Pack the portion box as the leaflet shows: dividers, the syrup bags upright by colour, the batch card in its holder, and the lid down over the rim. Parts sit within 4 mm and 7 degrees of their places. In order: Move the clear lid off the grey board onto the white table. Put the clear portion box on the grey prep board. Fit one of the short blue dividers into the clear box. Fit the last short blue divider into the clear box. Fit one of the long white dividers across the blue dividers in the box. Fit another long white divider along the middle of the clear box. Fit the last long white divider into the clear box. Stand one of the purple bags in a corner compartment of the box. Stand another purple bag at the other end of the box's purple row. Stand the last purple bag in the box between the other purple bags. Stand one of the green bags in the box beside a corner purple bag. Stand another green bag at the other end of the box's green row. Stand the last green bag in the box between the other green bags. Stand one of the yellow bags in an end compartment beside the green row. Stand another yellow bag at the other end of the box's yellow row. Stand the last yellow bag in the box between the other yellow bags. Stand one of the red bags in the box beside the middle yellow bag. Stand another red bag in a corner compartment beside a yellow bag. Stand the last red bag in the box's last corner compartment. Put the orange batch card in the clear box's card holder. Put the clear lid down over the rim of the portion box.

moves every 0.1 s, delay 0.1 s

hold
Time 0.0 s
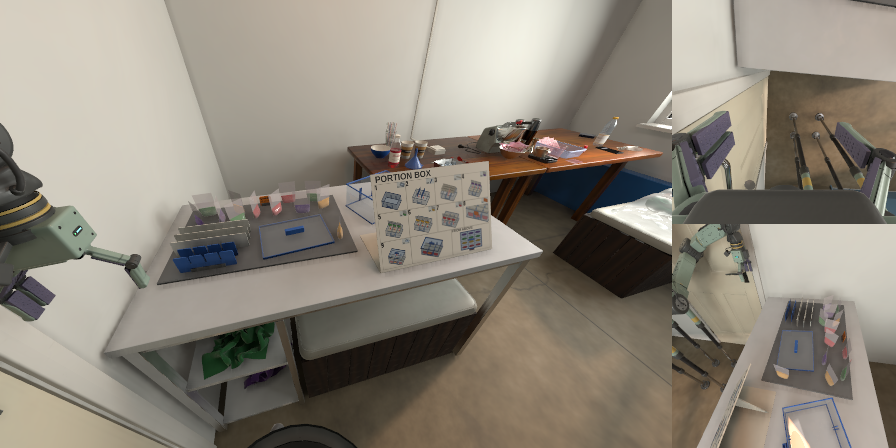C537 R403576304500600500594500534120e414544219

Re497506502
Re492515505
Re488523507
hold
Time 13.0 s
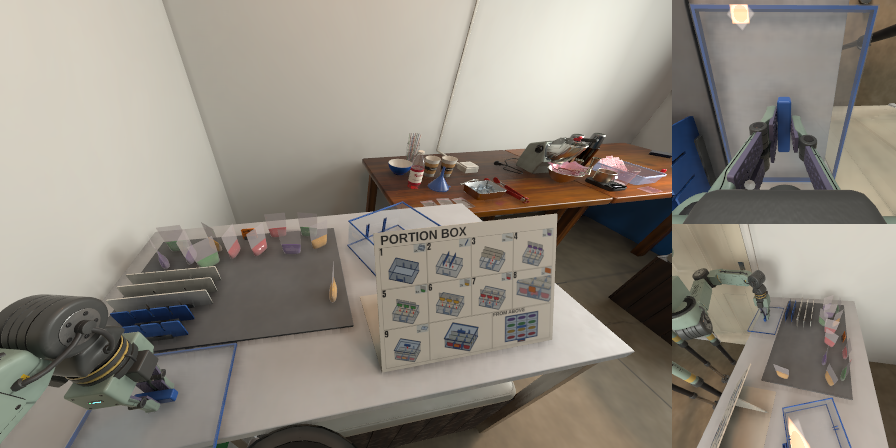C537 R415626285500600500514500401016e417572195

hold
hold
hold
hold
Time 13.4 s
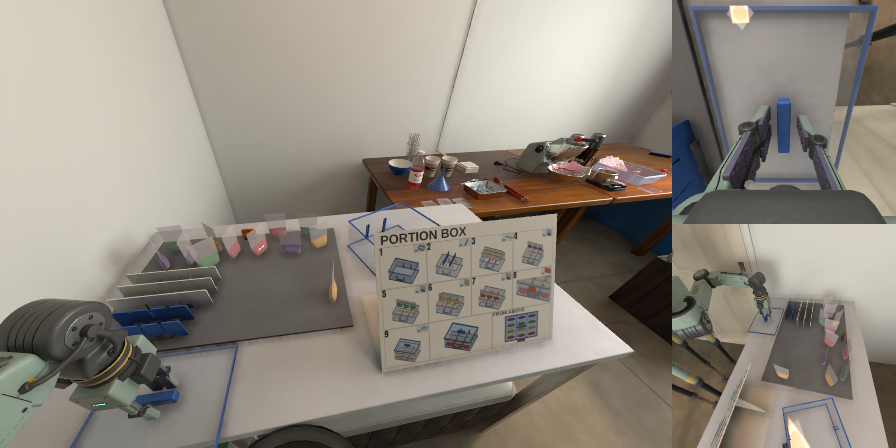C537 R415627285500600500513500401034e417573195

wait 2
R499490500
R500478500
R500463500500499500500
R501453501500497500500e502474504
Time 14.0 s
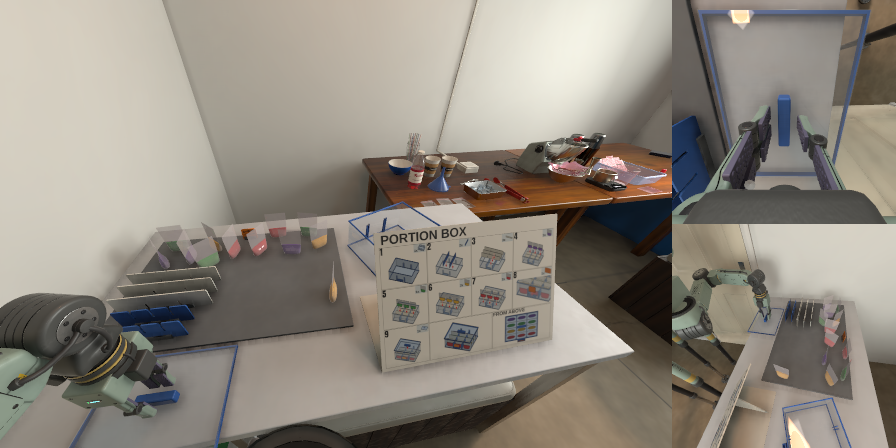C537 R415623285500600500513500401034e417571195

R505447505500496500500e502467508
R511451510500496500500e500468514
R523465520500496500500e495472523
R534481531500496500500e490476532
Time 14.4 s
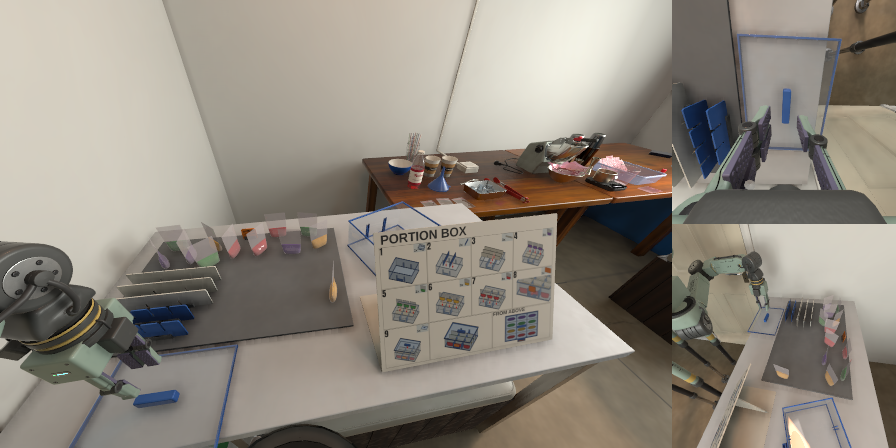C537 R417602287499600500518501402034e418559199

R540493536499496500500e488477539
R542499538500496499500e490478543
R542501537500497499500e492479545
R543501538500497499500e489490551
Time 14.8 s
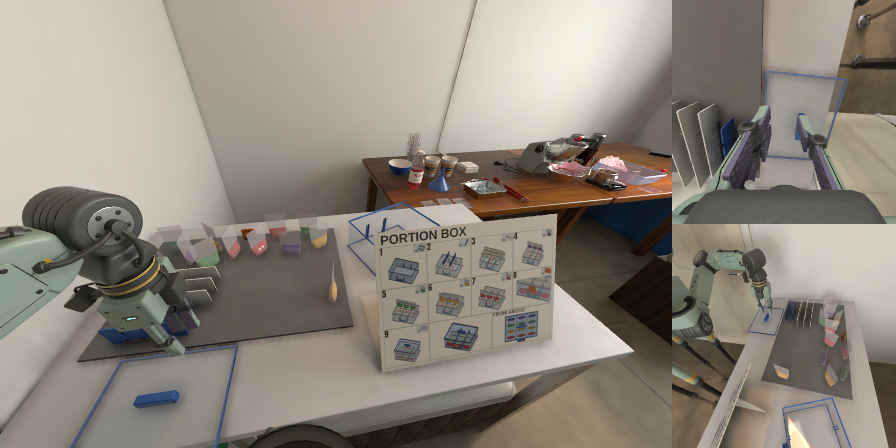C537 R432597301499600500523500403034e414549214

R543500538501496500500e488498556
R543501539501496500500e489504560
R541501537501497499500e494505560
R542501537500497499500e501499559
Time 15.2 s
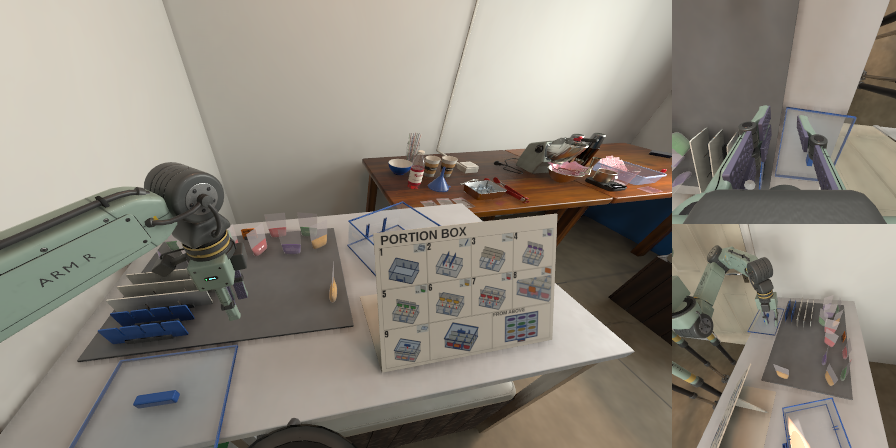C537 R451597317499600500528500404034e410546238

R542500536501496500500e505502560
R544500536501496500500e509502560
R544500533501497499500e513505558
R545500532501497500500e517506558
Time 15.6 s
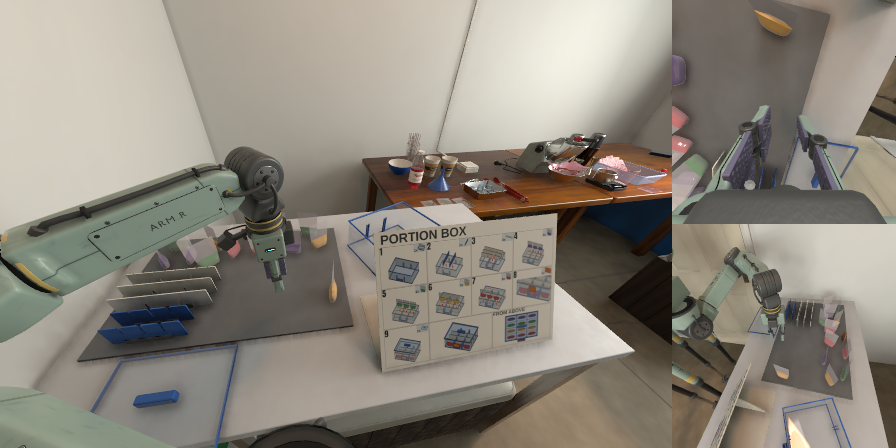C537 R469597333499600500533500406034e412546264

R546500531501497500500e522502553
R547500531501497499500e528494548
R547500529501496499500e529501547
R548500527501496500500e531509549
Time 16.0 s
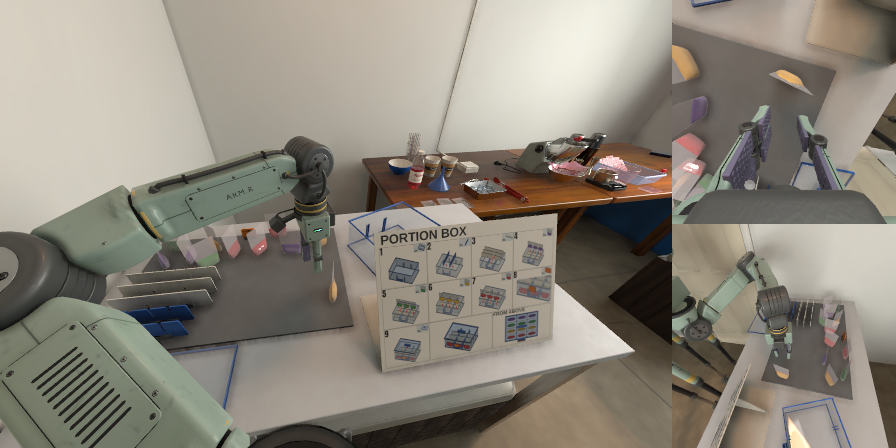C537 R489597346499600500537500407034e421546287

R550501525500497500500e535506545
R551501525500497500500e539498539
R550500524501497500500e540495533
R550500524501497499500e542497531
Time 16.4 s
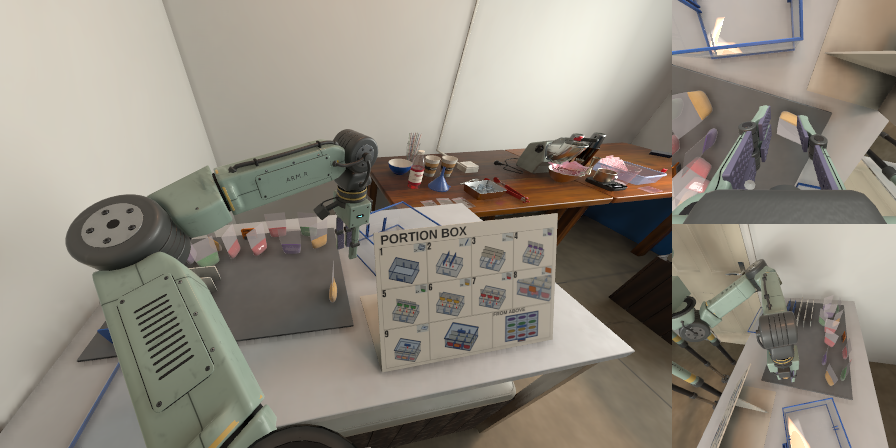C537 R510597357499600499542499409034e437548307

R550500524501496499500e543499528
R551500525501496499500e547500527
R550500524501497500500e549501524
R549501524501497500500e550503521
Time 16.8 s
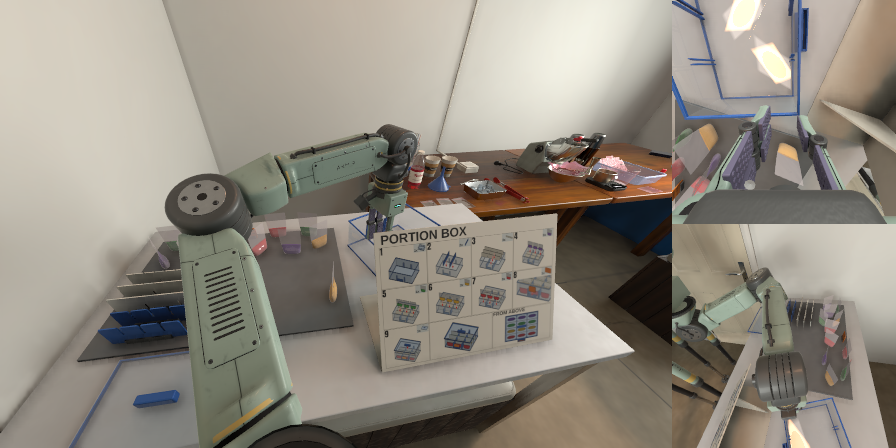C537 R532597367499600499547499412034e456547320

R549501524501497499500e551504517
R546501522501497499500e550505514
R535505517502497500500
R521509511
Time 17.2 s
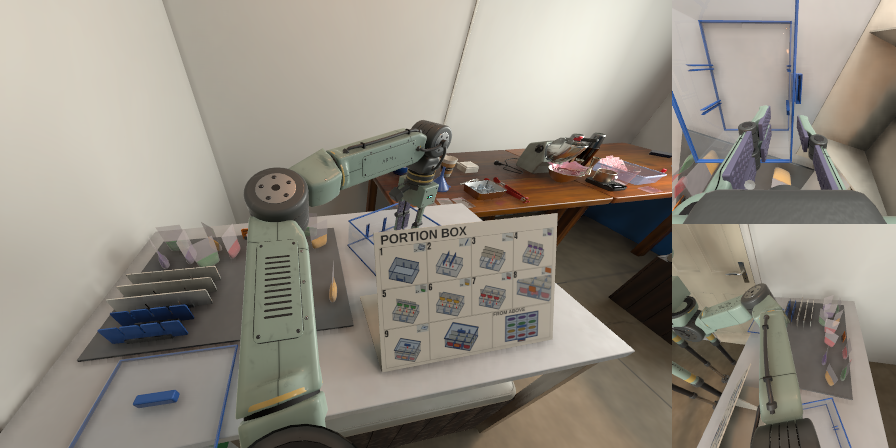C537 R552597377499600499551499414034e479549327

R508507506
hold
R499500500500500499500
R500500500
